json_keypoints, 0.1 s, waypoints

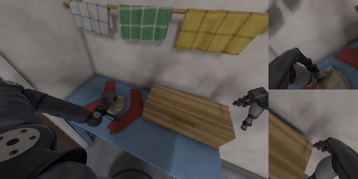R 499 -260 233, 0 0 -100, 100 0 0, 96, tips 15 -12 123, 21 106 124, 4 106 125, -13 107 122, -28 104 102. L 461 329 73, 61 13 -78, -77 -17 -62, 0, tips 15 -42 125, 22 -50 125, 8 -51 126, -13 -47 122, -28 -49 109. Base. Head 25 45. Camera 124 34 590, 64 30 -71, 42 -91 0
{"right": {"points": [499.3, -259.6, 352.9, 441.3, -259.6, 232.9, 557.3, -259.6, 232.9], "thumb": [14.9, -12.0, 123.1], "index": [21.1, 105.6, 124.2], "middle": [3.9, 106.3, 125.3], "ring": [-12.5, 106.7, 121.6], "little": [-28.2, 104.4, 102.2]}, "left": {"points": [388.7, 313.3, 167.6, 453.6, 327.8, 67.2, 469.0, 331.1, 79.6], "thumb": [14.9, -41.5, 124.7], "index": [22.0, -49.7, 125.5], "middle": [7.5, -50.7, 125.7], "ring": [-12.6, -46.9, 121.8], "little": [-27.8, -49.4, 109.2]}, "base": [0.0, 0.0, 0.000], "head": [0.435, 0.786]}

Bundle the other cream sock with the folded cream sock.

{"right": {"points": [499.5, -259.5, 352.7, 441.5, -259.6, 232.7, 557.5, -259.5, 232.7]}, "left": {"points": [381.5, 312.1, 159.1, 449.4, 326.5, 60.7, 464.4, 329.6, 73.5], "thumb": [19.9, -78.1, 104.6], "index": [18.4, -28.4, 114.5], "middle": [5.3, -39.9, 119.9], "ring": [-12.6, -47.1, 121.8], "little": [-27.7, -49.6, 109.2]}, "head": [0.445, 0.783]}
